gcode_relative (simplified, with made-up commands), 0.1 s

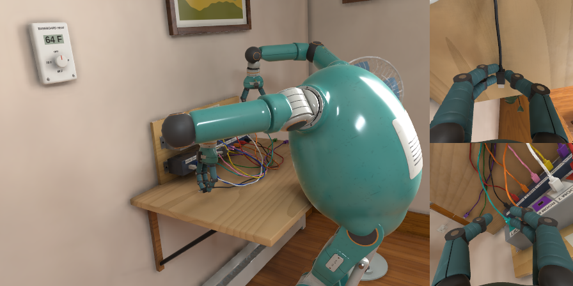R 479 -242 234, 10 -7 -99, 72 70 2, 29, tips 0 -24 145, 12 22 146, -12 22 146. L 377 261 53, 6 10 -99, -94 35 -2, 9, tips 0 13 145, 12 -12 146, -12 -15 147. Base. Camera -403 1180 553, 60 -75 -27, -80 -60 -9

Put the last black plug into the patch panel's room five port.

T1 G91 G1 X0.0 Y0.0 Z0.0 A0.0 B0.0 C0.0 S28.9
T2 G91 G1 X-5.8 Y-1.7 Z2.8 A0.1 B0.0 C-0.6 S0.0
